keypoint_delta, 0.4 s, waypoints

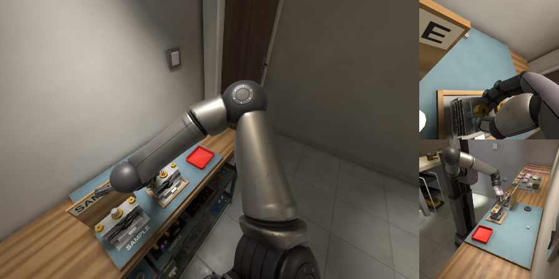R -202 462 289, 1 100 0, -10 0 99, 12, tips 13 27 104, 20 51 105, 5 52 105, -8 36 47. Base. Camera 584, 0 67 74, 100 0 0

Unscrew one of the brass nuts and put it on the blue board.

R502501501514499521487499479t499508498i500496499m500497499r500500500 B499500500
